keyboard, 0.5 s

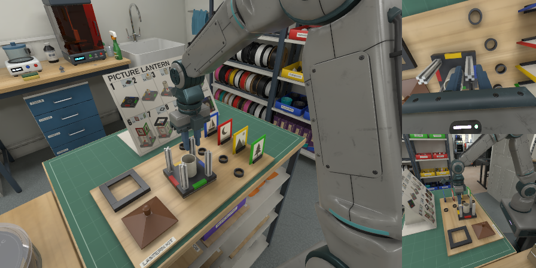R -38 394 514, 0 100 1, 81 0 58, 28. Camera 492, -1 57 82, 100 2 0

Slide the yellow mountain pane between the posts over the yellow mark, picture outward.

> d7 r65 w4 q4
